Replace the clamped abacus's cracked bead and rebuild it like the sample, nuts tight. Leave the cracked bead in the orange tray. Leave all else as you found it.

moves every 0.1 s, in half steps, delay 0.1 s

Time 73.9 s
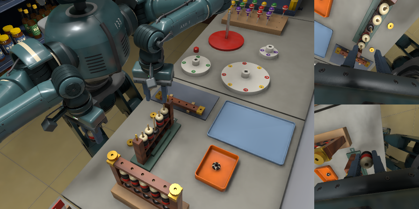C546 R448646357500600500415500553027e384608323 L495643394500600500401500516042e545590451

R508500512 L520504548500464500500
R517502525 L520508548500464500500e518492552
R534504546 L522510549500462500500
R551506562 L519512550502462501500
R567508565e614482496 L520512548502464501500
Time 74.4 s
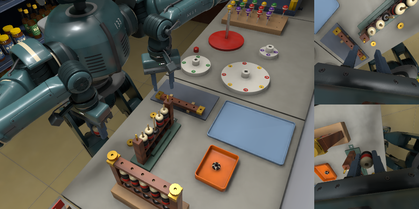C546 R455647367500600500415500553027e399606320 L501645409500600500403500476042e550589465

R578510561 L520512548500464500500
R586508552 L518518548500462500500
R591508541 L519524546500462500500
R591508526 L517530541500464500500
R585508516 L515534535500464500500
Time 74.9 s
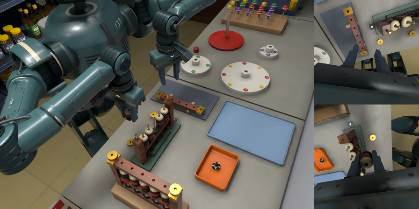C546 R477649379499600500415500553027e429604325 L505650421500600500416500446042e553591479

R565506507 L512540527500462500500
R541504501501500498500 L510546522500462500500
R519502497 L506548516500464500500
L505546509500468500500e503514503
L501534503500476500500
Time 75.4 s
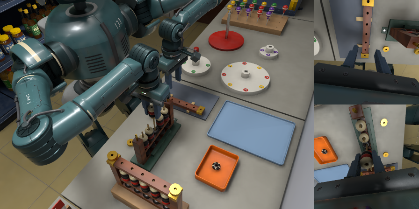C546 R489650380500600500415500553027e437605328 L508662427500600500440500420042e555597484

L499522502500484500500
hold
L500502500
hold
hold
R499506502 L506510496
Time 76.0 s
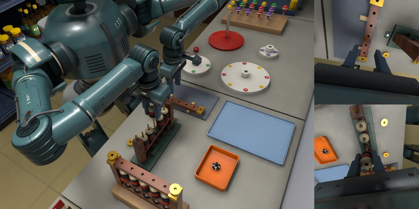C546 R489650380500600500415500553027e436605328 L508666428500600500448500415042e555598484

R497512501 L512524492
R497518501 L518546489
R500520500 L520564485
R500524500 L513568491
R500530500 L507560494
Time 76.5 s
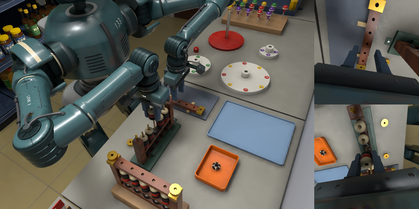C546 R489654380500600500415500553027e436607328 L512678425500600500448500415042e556606482

R500536500 L503544499
R500538500 L500530500
R499538502 L500514500
R500540500
R500534500
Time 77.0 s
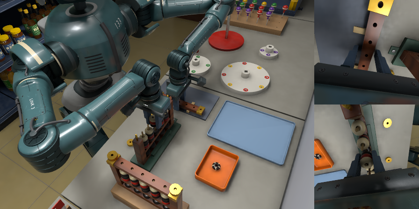C546 R489665380500600500415500553027e436613328 L512687425500600500448500415042e556610481

R500522500
R500512500
hold
hold
R500500500500500500515 L500500500500500500470
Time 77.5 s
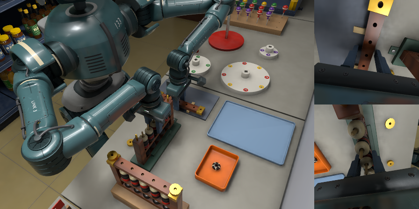C546 R489669380500600500415500553027e436615328 L512687425500600500448500415042e556610481

hold
hold
hold
hold
hold
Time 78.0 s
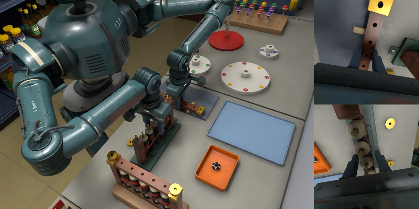C546 R489669380500600500415500553042e436615328 L512687425500600500448500415026e556610481

R500492500 L500494500
R500478500 L500486500e498484499
R500454500e498472499 L500474500500506500500
R500428500e499452502 L499462502500514500500
R496418498500492500500e497450503 L500450500500522500500
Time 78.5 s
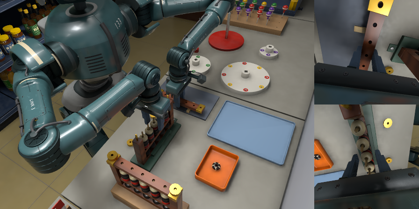C546 R489659380500600500415500553042e436608328 L512681425500600500444500417025e556606482

R491424500500480500500e495464502 L500442500500528500500
R478442499500472500500 L500436500500532500500
R462468501500468500500 L500434500500536500500
R451492502500464500500 L498436499502536501500
R448514498500464500500 L500436500503534499500
